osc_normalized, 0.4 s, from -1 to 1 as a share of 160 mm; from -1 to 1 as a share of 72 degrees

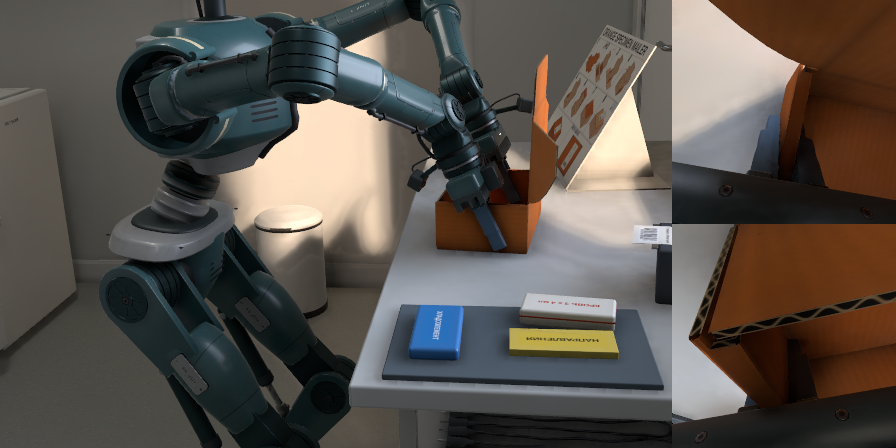R 524 -120 851, 42 -1 -91, 1 100 0, 9. L 524 90 863, 44 -1 -90, -1 -100 0, 10. Base. Camera 692 -1414 1296, -30 90 -30, 95 30 -5

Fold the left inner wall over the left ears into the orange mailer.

[-0.001, 0.001, -0.019, 0.000, 0.000, 0.000, 0.92, -0.002, 0.003, -0.061, 0.002, -0.001, 0.003, 0.86, 0.000, 0.000, 0.000]
